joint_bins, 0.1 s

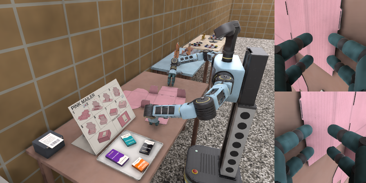R joints 54 77 -68 93 129 -69 -89, 442 -289 39, 1 72 -69, 0 69 72, 20, tips 19 -18 131, 19 18 131, -19 18 131, -19 -18 131. L joints 89 75 -110 92 -41 64 86, 444 278 39, -1 -72 -69, 0 69 -72, 20, tips 19 18 131, 19 -18 131, -19 -18 131, -19 18 131. Torso joints 602. Base. Camera 220 1323 789, 28 -84 -46, -95 -31 -2

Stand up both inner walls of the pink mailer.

127 128 128 128 128 128 127 46 128 128 128 128 128 128 128 128 128 128 128 128 127 127 128 127 128 127 127 46 128 128 128 128 128 128 128 128 128 128 128 128 128 128 128 128
